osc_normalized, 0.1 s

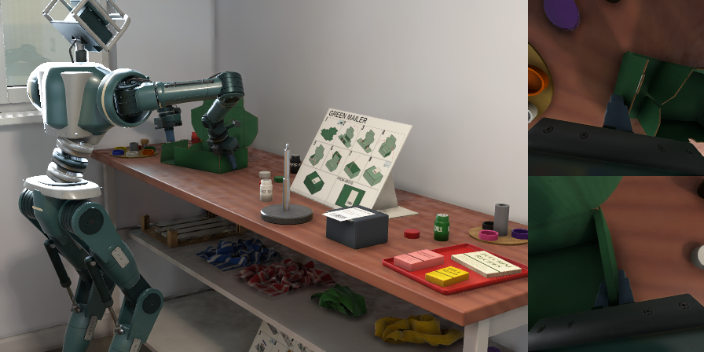R 531 -180 23, 49 4 -87, 8 -100 0, 9. L 511 141 56, 2 -20 -98, 9 -98 20, 0. Base. Camera -1302 -2071 577, 71 67 -22, 69 -73 1

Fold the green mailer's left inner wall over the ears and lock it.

[0.000, 0.000, 0.000, 0.000, 0.000, 0.000, 1.00, 0.004, -0.013, 0.021, 0.052, 0.002, 0.000, 0.75, 0.000, 0.000, 0.000]
